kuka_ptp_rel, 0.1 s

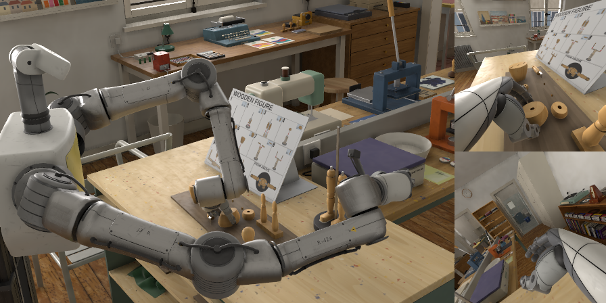R joints 64 44 -43 51 -63 36 -157, 872 -156 280, 14 91 -39, 99 -15 0, 39, tips 14 23 134, 26 78 136, 7 78 135, -11 43 71. L joints 101 28 -118 102 -93 91 33, 524 169 39, 46 20 -86, 39 -92 0, 40, tips 14 -24 134, 25 -80 135, 7 -80 135, -11 -44 63. Torso joints 683. Base. Camera 328 -1374 939, 12 91 -40, 99 -15 -5

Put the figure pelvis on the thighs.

R: PTP_REL {A1 0.17, A2 0.04, A3 -0.05, A4 -0.05, A5 -0.02, A6 0.09, A7 0.13}
L: PTP_REL {A1 1.96, A2 1.05, A3 0.13, A4 0.90, A5 0.20, A6 -0.01, A7 -1.99}
L: GRIP(25.5)
SET_torso({t1 -1.8})
